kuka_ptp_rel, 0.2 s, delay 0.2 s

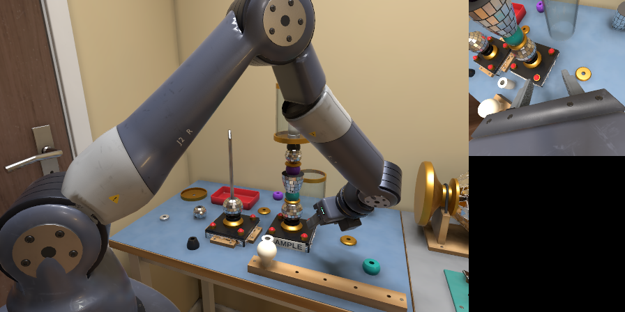R joints 44 55 79 55 59 56, 534 -236 90, 50 49 -71, 70 -72 0, 60. Torso joints 461. Base. Camera -122 -348 458, 84 45 -29, 46 -89 -4

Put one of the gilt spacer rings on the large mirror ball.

PTP_REL {A1 0.22, A2 3.97, A3 -6.50, A4 -0.67, A5 0.90, A6 2.51}
